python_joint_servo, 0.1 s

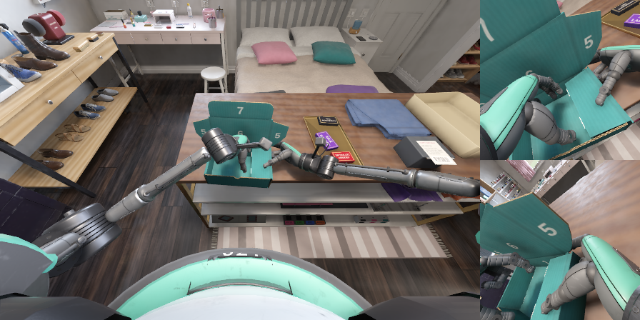R joints 62 55 -104 90 40 24 114, 473 -92 885, -7 97 -21, 98 3 -19, 96, tips 14 -13 123, 24 104 125, 7 107 125, -11 40 67, -22 39 60. L joints 30 25 -53 116 14 -79 59, 428 -20 914, -2 -22 -98, -100 10 0, 71, tips 15 -4 125, 24 -90 125, 6 -90 126, -10 -40 66, -21 -39 60. Torso joints 326. Base. Head 0 52. Camera 96 0 1373, 58 0 -81, 0 -100 0
right.servo_j([1.080, 0.960, -1.821, 1.563, 0.705, 0.427, 1.983])
right.gripper.move(0.096)
right.move_thumb(0.014, -0.013, 0.123)
right.move_index(0.024, 0.104, 0.125)
right.move_middle(0.007, 0.107, 0.125)
right.move_ring(-0.011, 0.040, 0.067)
right.move_little(-0.022, 0.039, 0.060)
left.servo_j([0.531, 0.428, -0.930, 2.022, 0.244, -1.383, 1.036])
left.gripper.move(0.071)
left.move_thumb(0.015, -0.004, 0.125)
left.move_index(0.024, -0.090, 0.125)
left.move_middle(0.006, -0.090, 0.126)
left.move_ring(-0.010, -0.040, 0.066)
left.move_little(-0.021, -0.039, 0.060)
torso.move(0.326)
base.move(0.000, 0.000, 0.000)
head.move(-0.001, 0.900)

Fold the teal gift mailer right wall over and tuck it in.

right.servo_j([1.069, 0.957, -1.812, 1.559, 0.711, 0.428, 1.968])
right.move_thumb(0.009, -0.011, 0.123)
right.move_index(0.024, 0.106, 0.125)
right.move_middle(0.007, 0.106, 0.125)
right.move_little(-0.020, 0.039, 0.060)
left.servo_j([0.515, 0.374, -0.956, 1.971, 0.201, -1.337, 1.062])
left.move_index(0.023, -0.090, 0.125)
